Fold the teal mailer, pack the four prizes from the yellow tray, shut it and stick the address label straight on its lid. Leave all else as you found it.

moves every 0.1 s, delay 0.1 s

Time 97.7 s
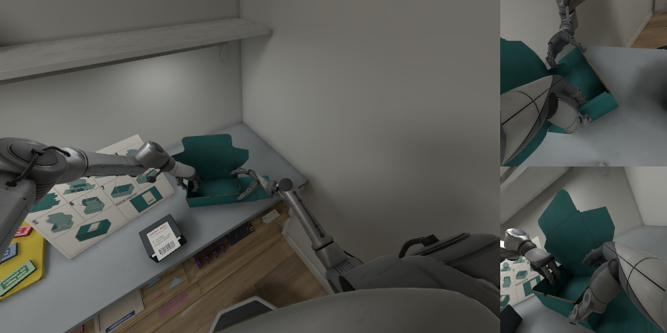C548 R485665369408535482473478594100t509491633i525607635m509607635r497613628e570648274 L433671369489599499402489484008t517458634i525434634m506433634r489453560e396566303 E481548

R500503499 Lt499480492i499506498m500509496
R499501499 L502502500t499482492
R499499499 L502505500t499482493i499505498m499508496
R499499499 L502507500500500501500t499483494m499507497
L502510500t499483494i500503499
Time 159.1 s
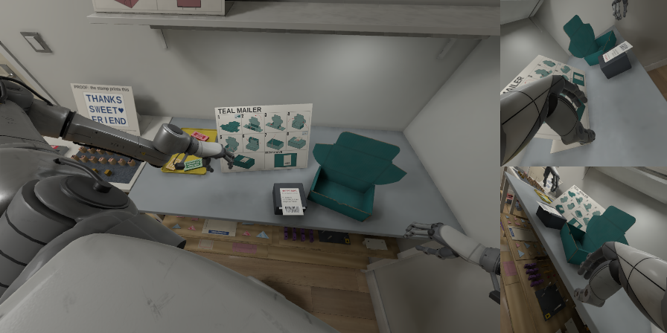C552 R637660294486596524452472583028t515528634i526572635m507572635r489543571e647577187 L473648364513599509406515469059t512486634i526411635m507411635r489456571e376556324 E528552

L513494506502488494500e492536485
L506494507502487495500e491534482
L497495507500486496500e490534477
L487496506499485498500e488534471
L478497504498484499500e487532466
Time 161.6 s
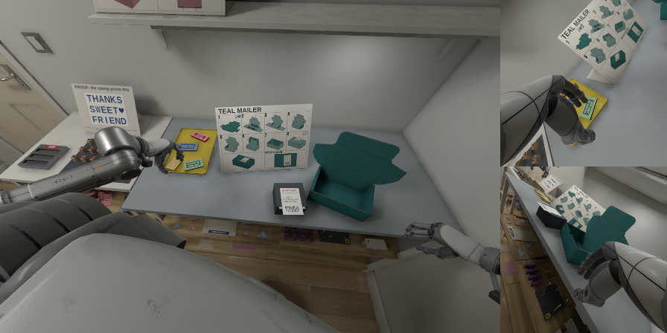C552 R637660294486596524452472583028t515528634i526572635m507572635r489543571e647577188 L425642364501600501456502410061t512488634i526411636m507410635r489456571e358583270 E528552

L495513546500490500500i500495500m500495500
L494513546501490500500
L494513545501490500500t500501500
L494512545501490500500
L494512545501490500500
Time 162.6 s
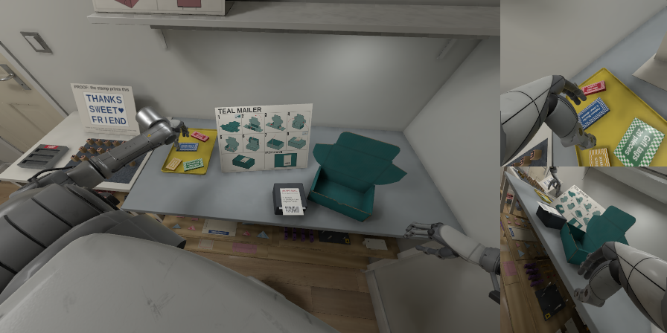C552 R637660294486596524452472583028t515528634i526572635m507572635r489543571e647577187 L419657412501600500491500400074t511495634i526404636m507404635r489456571e378602304 E528552

L497528524501494501500
L498524514
L499511505
hold
hold
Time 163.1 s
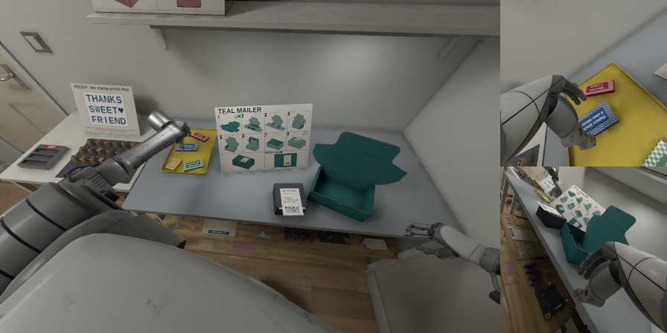C552 R637660293486596524452472583028t515528634i526572635m507572635r489543571e647577186 L418667422500600501498501400074t511494634i526404636m507404635r489456571e389609312 E528552

hold
hold
L500500500
L499500501
L499500501
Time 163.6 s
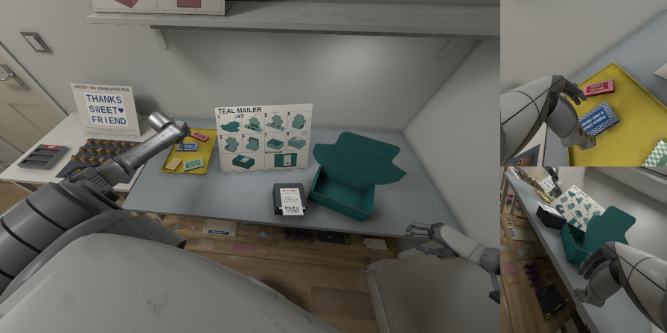C552 R637660293486596524452472583028t515528634i526572635m507572635r489543571e647577186 L418668422500600501498501400074t511494634i526404636m507404635r489456571e389609312 E528552

hold
hold
L500509498501498500500
L500518497501497500500
L500522498
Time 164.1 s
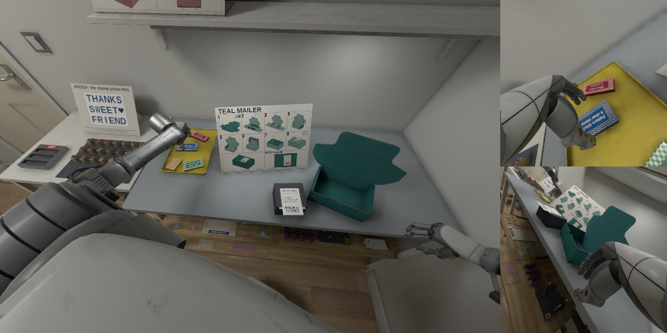C552 R637660294486596524452472583028t515528634i526572635m507572635r489543571e647577187 L418671422500600502500502400074t511494634i526404636m507404635r489456571e390610312 E528552

L499518499
L499511499
hold
hold
L500500499t500497500i500501500m500502500
L500500499t501494500i500504500m500505500
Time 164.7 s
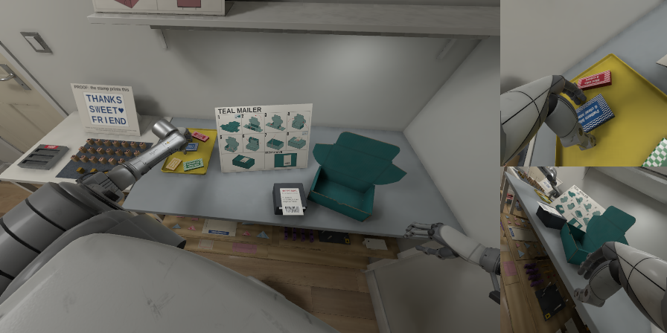C552 R637660294486596524452472583028t515528634i526572635m507572635r489543571e647577187 L417677422500600502501502400074t511495634i526404636m507405635r489456571e393614311 E528552

hold
Lt501494500i500504500m500505500
Lt501494500i500505500m500505500
Li500505500m500505500
Lt501494501i500505500m500505500
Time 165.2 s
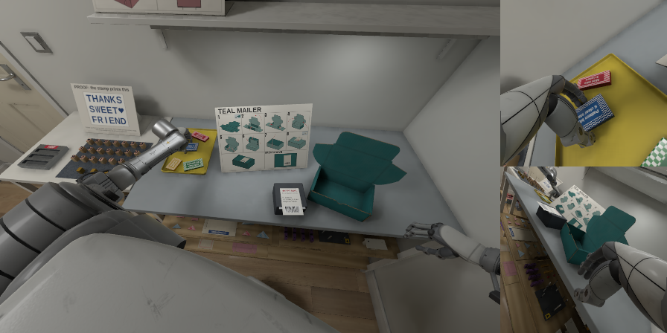C552 R637660294486596524452472583028t515528634i526572635m507572635r489543571e647577187 L417677422500600502501502400062t512489633i526411636m507412635r489456571e393614311 E528552

Li500505500m500505500
Lt501495500i500505500m500505500
Lt500500499i500505500m501500500
Lt500499500i500501500m500501500
Lt500492500i500502500m500503500r500500499
Lt501486499i499504499m500506498r500500497
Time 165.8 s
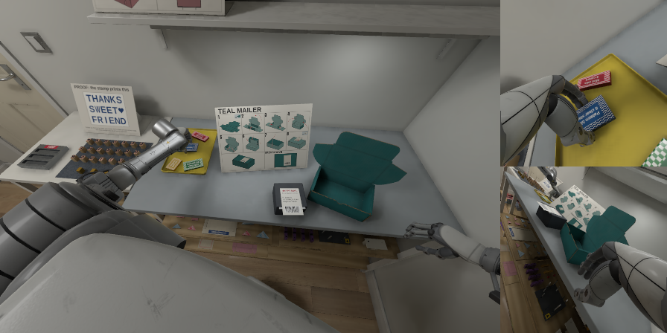C552 R637660294486596524452472583028t515528634i526572635m507572635r489543571e647577187 L417677422500600502501502400056t512489634i526417636m507416635r489456571e393614311 E528552

Lt501483498i499506499m500507498
Lt501484498r500500497
Lt501484498i500508499m500508498r500500497
Lt501484498r500500497
Lt501484498r500499497
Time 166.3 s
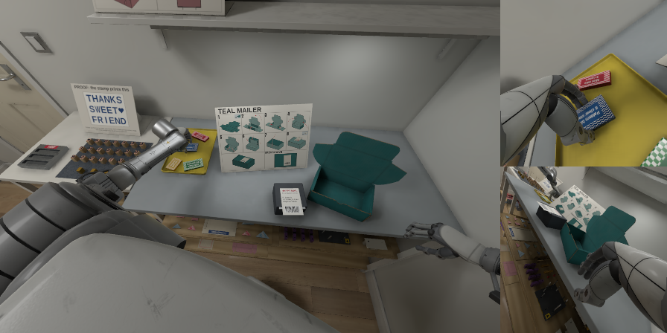C552 R637660294486596524452472583028t515528634i526572635m507572635r489543571e647577187 L417677422500600502501502400053t513487634i526417635m507417635r489456566e393614312 E528552

Lt501484499r500499497
L500498499t501484499r500499497
L500488499t501484499r500499497
L499476499t501484498
L500471495500501500500t501484498r500499498
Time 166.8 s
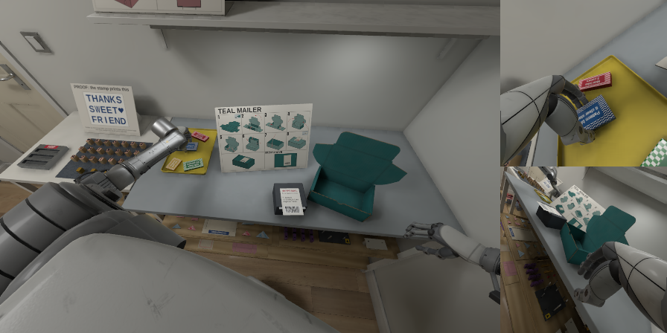C552 R637660293486596524452472583028t515528634i526572635m507572635r489543571e647577186 L417672422500600502501502400053t512487634i526417635m507417635r489454561e391612311 E528552

L502472488500502500500t501484498r500499499
L505478475500504500500t501484498
L508482463500505499500t501484498
L510486454499507499500t501484498
L510487450499508500500t501484498
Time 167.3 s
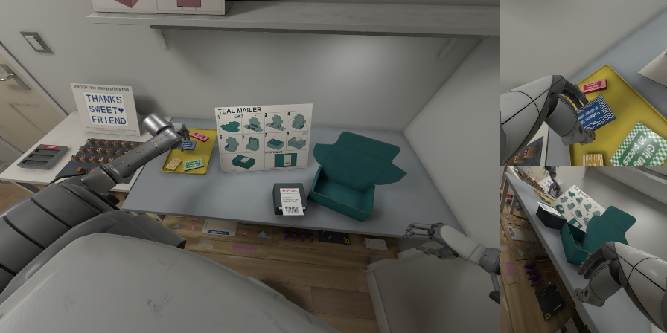C552 R637660293486596524452472583028t515528634i526572635m507572635r489543571e647577186 L421661407500600503493503400053t513486634i526417635m507417635r489453560e380608300 E528552

L511489448499508500500t501484498
L512489447499508499500t501484498e478487467
L513489448499509499500t501484498
L515489452499510500500t501484498
L524491461499511500500t501484498m499508499
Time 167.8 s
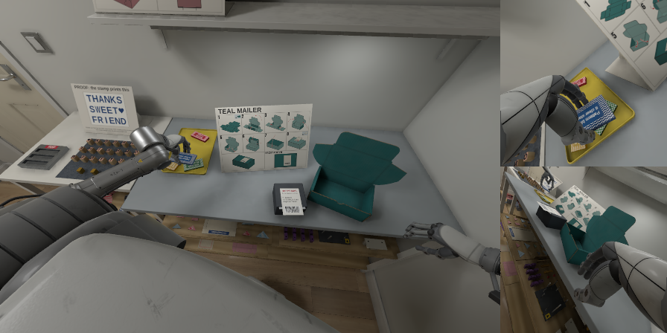C552 R637661294486596524452472583028t515528634i526572635m507572635r489543571e647577187 L428656381500600503477503403053t513486634i526417635m507417635r489453560e370603283 E528552

L534494471499513500500t501484498
L543496482499516499500t501484498
L550497490499518499500t501484498
L553498493499519499500t501484498
L554497494500519500500t501484498
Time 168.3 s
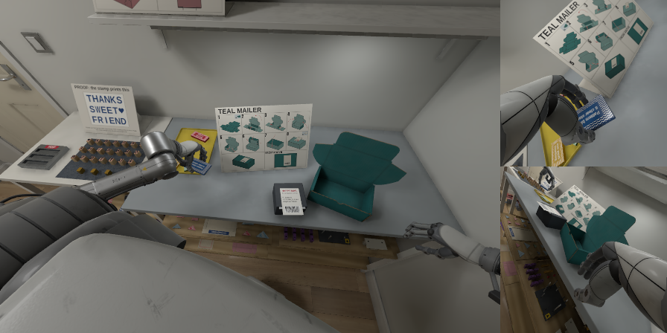C552 R637661294486596524452472583028t515528634i526572635m507572635r489543571e647577187 L448654371501600502454502411053t513486634i526417635m507417636r489453560e370602286 E528552

L554497493500519499500t501484498i499508499
L554497493500519499500t501484498
L554497494500519499500t501484498
L554497494500519499500t501484498m500508498
L554497494500518499500t501484498
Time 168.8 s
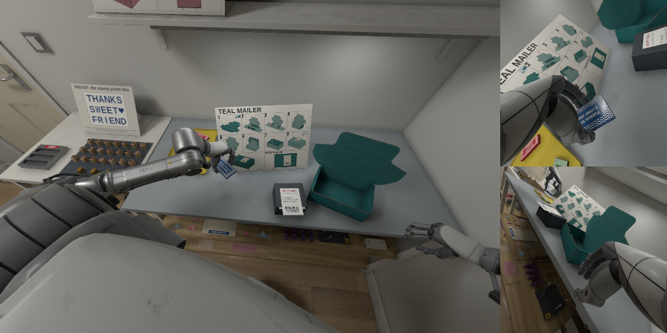C552 R637661294486596524452472583028t515528634i526572635m507572635r489543571e647577187 L477653368501600502426502432053t513486634i526417635m507417636r489453560e380605303 E528552

L553497494500518499500t501484498
L553497492499519499500t501484498
L551497491499520500500t501484498
L551497490500520500500t501484498
L550496490500519499500t501484498
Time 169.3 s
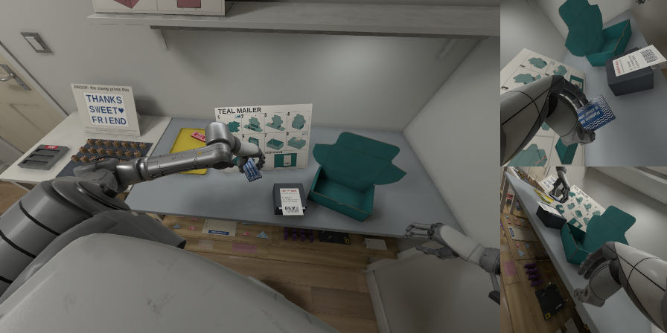C552 R637661294486596524452472583028t515528634i526572635m507572635r489543571e646577187 L507652363500600501406501465053t513486634i526417635m507417636r489453560e401609325 E528552

L550496490500519499500t501484498
L550496489500519500500t501484498
L550497489500519500500t501484498
L549497489500519500500t501484498
L549497489500518499500
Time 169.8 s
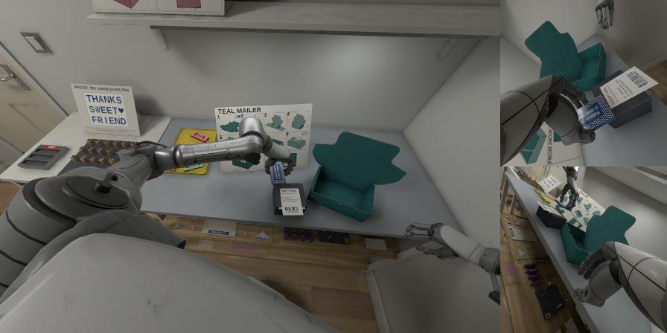C552 R637661293486596524452472583028t515528634i526572635m507572635r489543571e646577186 L531651358500600501400500496053t513486634i526417635m507417636r489453560e419609336 E528552

L549497489500517499500
L550498489500514500500
L550498488500511500500
L551499487500509499500
L551500487500509499500
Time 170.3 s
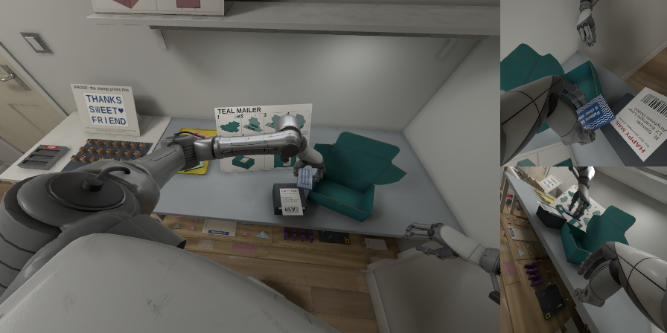C552 R637661293486596524452472583028t515528634i526572635m507572635r489543571e646577186 L561651352499600500403499525053t513486634i526417635m507417636r489453560e451606345 E528552

L551500488500508499500
L551500488501508499500
L551501487501508499500
L550503487500507499500
L548508488500505499500
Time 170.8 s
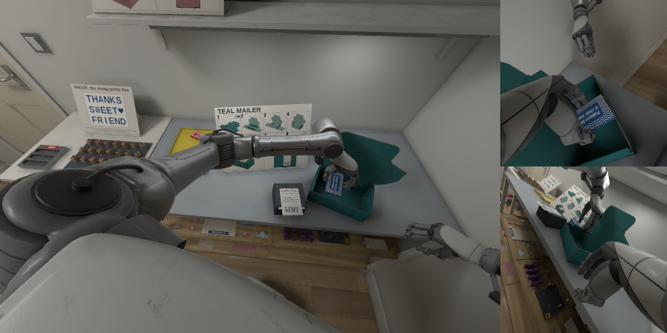C552 R637661293486596524452472583028t515528634i526572635m507572635r489543571e646577186 L587652346499600500408499538053t513486634i526417635m507417636r489453560e475603343 E528552

L543512489501504499500
L525509493
L507503497
L498499501
hold
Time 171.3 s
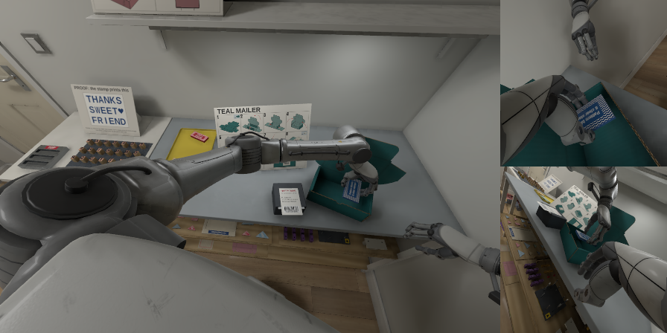C552 R636661293486596524452472583028t515528634i526572635m507572635r489543571e645576186 L601656342500600500410500543053t513486634i526417635m507417636r489453560e494600337 E528552

L498502500
L500516500
L500531500500499499500
L499536500
L499534500
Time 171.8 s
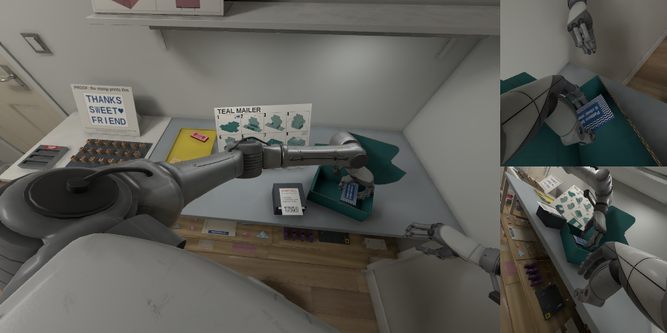C552 R636661293486596524452472583028t515528634i526572635m507572635r489543571e645576186 L602665342500600500409500542053t513486634i526417635m507417636r489453560e495602335 E528552

L499528500
L499522499t501488499i499506499m500506498
L499511499t500496500i500502500m500502500
Lt500501500i500499500m500499500
L498499500
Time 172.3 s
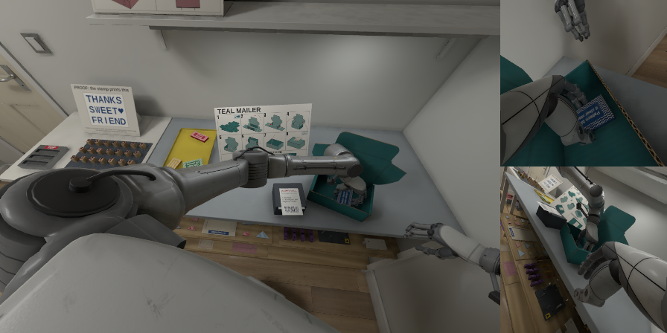C552 R636661293486596524452472583028t515528634i526572635m507572635r489543571e645576186 L602677343501600500409501542054t512487634i526417635m507417636r489453560e499606329 E528552

Li500499500m500499500
Lt500501500i500499500m500499500
Lt500503500i500497500m500497500
Lt499506500i500492500m500491500r500501503
Lt499504500m499489500r500501506
Lt500501500m499490500r500501506
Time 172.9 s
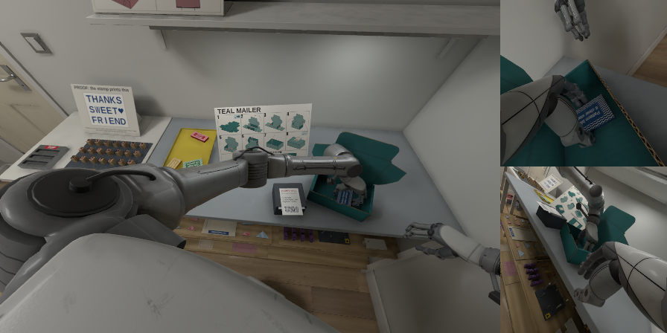C552 R636661293486596524452472583028t515528634i526572635m507572635r489543571e646576186 L602677343501600500409501542066t512492634i526410636m507410635r489454562e499606329 E528552

Lt500498500r500501506
Lr500501505
Lr500502504
Lm500500499r500501502
Lm500501500
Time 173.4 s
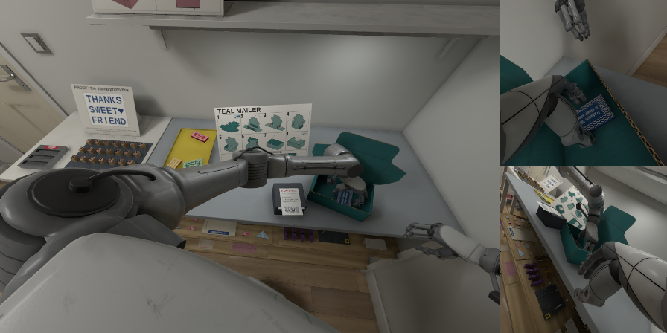C552 R636661293486596524452472583028t515528634i526572635m507572635r489543571e646576186 L602677343501600500409501542069t512491634i526408635m506404635r489457571e499606329 E528552

Lt500497500i499501500
Lt500492500i499504500m500504500r500500498
Lt501488500i499506500m500506500r500500497
Lt500502500i500498500m500502500r500500501
L498498499t499506500
L497498499t499509499
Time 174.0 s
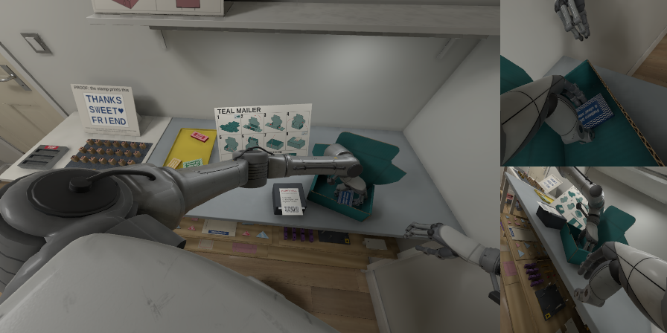C552 R636661293486596524452472583028t515528634i526572635m507572635r489543571e646576186 L602677343501600500409501542064t512488634i525408636m506408635r489457571e499606329 E528552

Lt499504500
Lt500501500
Lt500499500
hold
L498487499
L498466499
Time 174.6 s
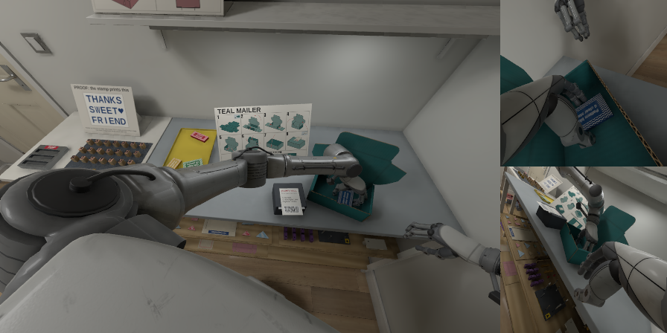C552 R636661293486596524452472583028t515528634i526572635m507572635r489543571e646576186 L602677343501600500409501542068t512491634i525407635m506407635r489457571e498606329 E528552

L494453500499500501500
L488451502
L478458504499499500500
L466470507500497500500
L456482509499495501500
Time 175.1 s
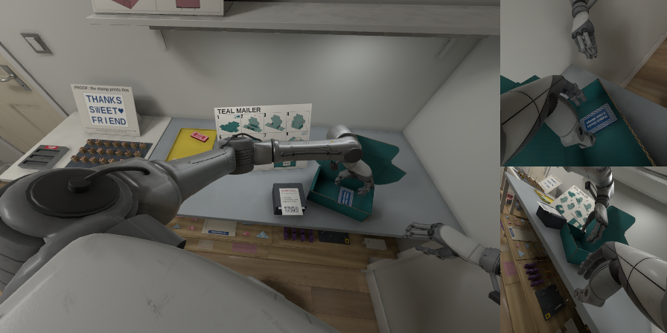C552 R636661293486596524452472583028t515528634i526572635m507572635r489543571e645576186 L595655344501600500409501541068t512491634i525407635m506407635r489457571e489602338 E528552

L450490511499494501500
L447496511499493501500
L447498511499492500500e448506507
L447499511499492500500
L446499512499492501500
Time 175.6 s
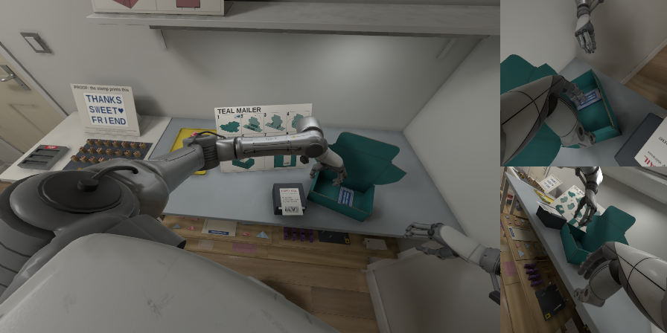C552 R637660293486596524452472583028t515528634i526572635m507572635r489543571e646576186 L567650351501600500404501527068t512491634i525407635m506407635r489457571e457606345 E528552

L446499511499491501500t500497500i500501500m500501500
L447499511499490501500t500493500i500503500m500503500r500500498
L447500511500488500500t500497500r501500500
L448501510500485500500i501500500m500501500r500500501
L448501510499483500500t500496500i500502500m500502500r500500501
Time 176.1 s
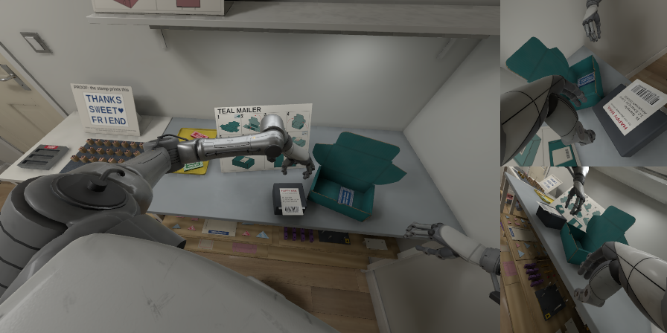C552 R637660293486596524452472583028t515528634i526572635m507572635r489543571e646577186 L540650357501600500400501506061t512487634i526410635m506410635r490457571e429608340 E528552

L449502510499482500500t500499500i500501500
L449502510500481501500t500499500
L449502510500481501500t500493500i500504500m500504500r500500498
L449502510500482500500t500501500i500501500m501500500r500500499
L450502509500482500500t500495500i500503500m500503500
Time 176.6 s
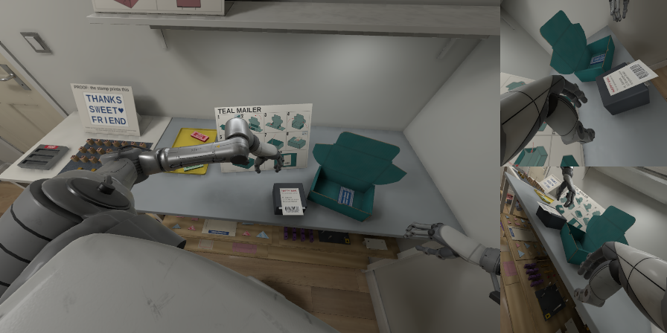C552 R637660293486596524452472583028t515528634i526572635m507572635r489543571e646577186 L513651362502600500404501472053t513482634i526413636m507413635r489456570e404608329 E528552

L450502509500482500500t499504500i500500499m500499500r500500501
L449502509500484500500i500501500
L448502508500486500500i500499500m500499500
L448502506500489501500t500501500
L447502505501490501500e468484473
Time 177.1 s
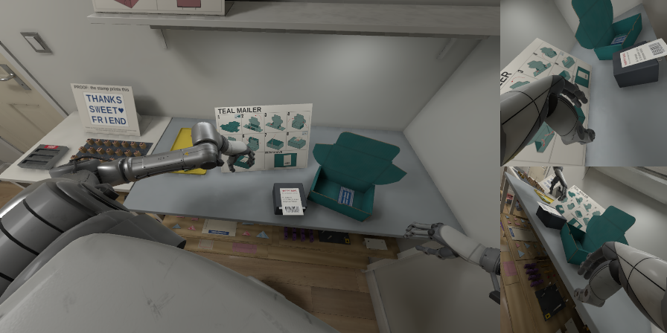C552 R637660294486596524452472583028t515528634i526572635m507572635r489543571e646577187 L489652367502600500415502448057t513486634i526413635m507413635r489456571e388604317 E528552

L447502505501491501500e469482473
L447502505500491500500e471478475
L447502505500492500500e474476476
L447502505500492501500
L447502505500491501500
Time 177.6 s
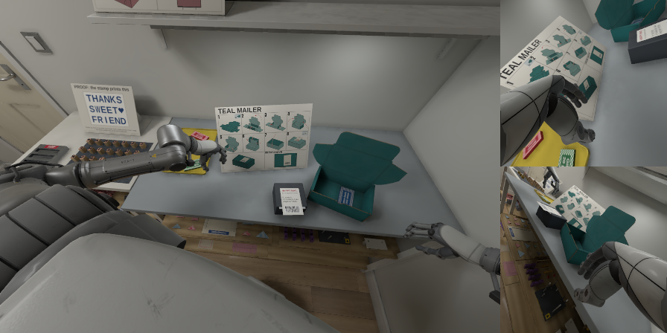C552 R637660294486596524452472583028t515528634i526572635m507572635r489543571e647577187 L460653370502600501424502435057t513485634i526413635m507413635r489456571e371592302 E528552

L449501506500491501500
L450501507500492501500
L457502514500493501500
L469503525500493500500
L481503537500494500500
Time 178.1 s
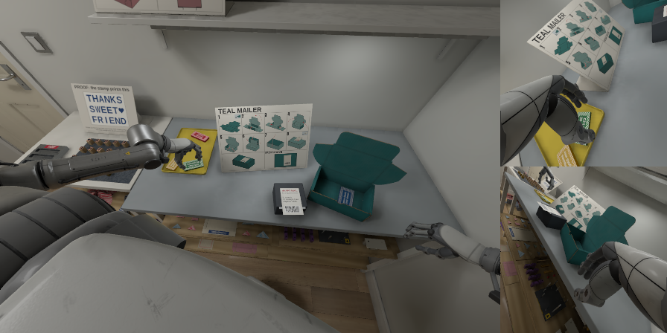C552 R637660294486596524452472583028t515528634i526572635m507572635r489543571e647577187 L435654376502600501435502424057t513485634i526413635m507413635r489456571e363580293 E528552

L491504545500495501500
L496504550501496501500
L498503551501496501500
L498503551501496500500
L498503551501496500500
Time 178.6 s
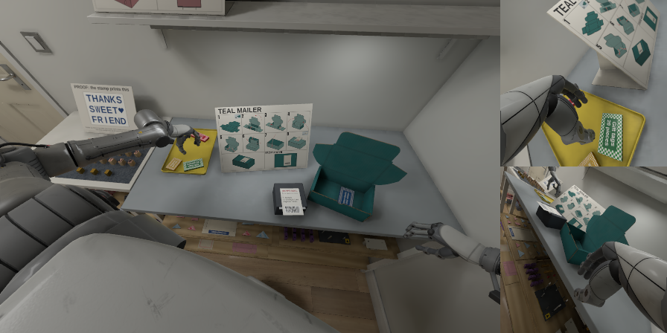C552 R637660294486596524452472583028t515528634i526572635m507572635r489543571e647577187 L431657404502600500442501419057t513485634i526413635m507413635r489456571e372584310 E528552

L498503551501496501500
L499503551501496501500
L499504551501496500500
L499506549501496500500
L499513541501497501500
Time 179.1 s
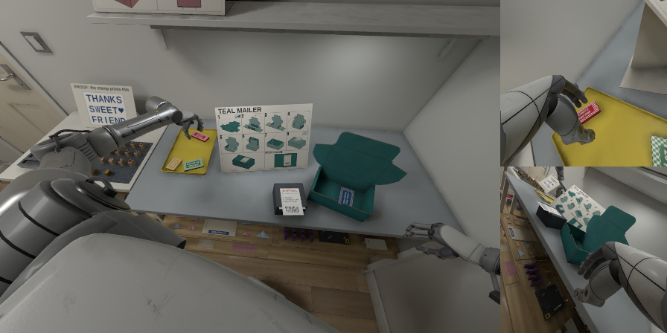C552 R637660293486596524452472583028t515528634i526572635m507572635r489543571e647577186 L430659429502600500447501415057t513485634i526413635m507413635r489456571e386589325 E528552

L499522530501498501500
L500522518501498501500
L501512507
hold
hold
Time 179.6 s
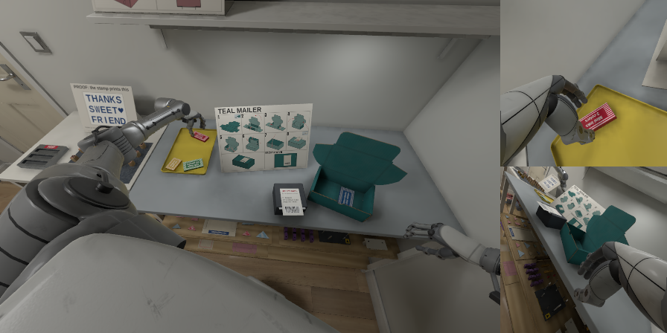C552 R637660293486596524452472583028t515528634i526572635m507572635r489543571e646576186 L430668441502600500450501413057t513485634i526413635m507413635r489456571e403595336 E528552

hold
hold
hold
L501500498
hold
